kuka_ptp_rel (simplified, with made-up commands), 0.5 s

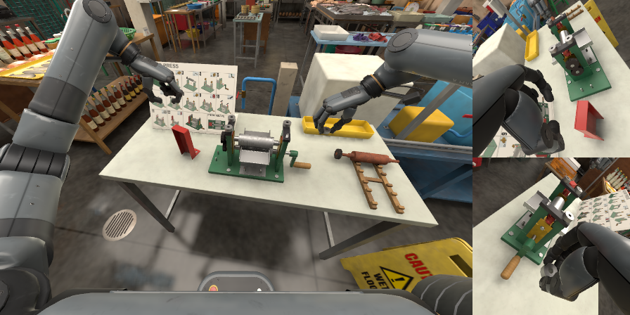R joints 100 91 -96 97 142 -68 -65, 542 -299 984, 1 0 -100, 15 99 0, 17, tips 17 30 123, 25 64 125, 6 64 124, -14 43 56. L joints 60 52 -18 83 98 -102 -43, 610 228 1038, -1 0 -100, -12 99 0, 17, tips 17 -23 108, 26 -70 109, 6 -44 75, -13 -40 67. Torso joints 560. Base. Head 0 49. Camera 129 0 1312, 66 0 -75, 0 -100 0

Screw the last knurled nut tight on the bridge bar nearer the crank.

R: PTP_REL {A1 0.08, A2 -6.98, A3 5.19, A4 -2.05, A5 3.08, A6 -10.71, A7 -10.38}
R: GRIP(2.3)
L: PTP_REL {A1 -0.05, A2 0.02, A3 0.02, A4 0.04, A5 0.01, A6 0.01, A7 -0.01}
L: GRIP(16.5)
